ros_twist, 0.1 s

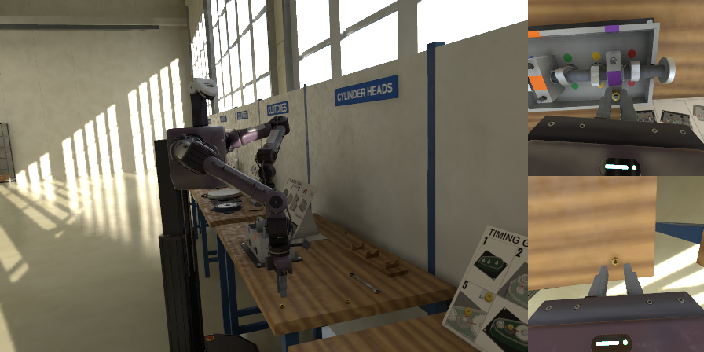R 498 -490 58, 1 0 -100, 46 -89 1, 25. L 325 80 151, -1 0 -100, -36 93 1, 12. Base. Camera 757 -1594 579, -26 96 -13, 97 25 -6

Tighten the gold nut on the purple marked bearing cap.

right_twist: {linear: {x: 0.000, y: 0.000, z: 0.000}, angular: {x: 0.00, y: 0.00, z: 0.00}}
right_gripper: {position: 0.025}
left_twist: {linear: {x: 0.000, y: -0.005, z: -0.001}, angular: {x: 0.00, y: 0.00, z: -2.01}}
left_gripper: {position: 0.000}
cmd_vel: {linear: {x: 0.000, y: 0.000}, angular: {z: 0.00}}
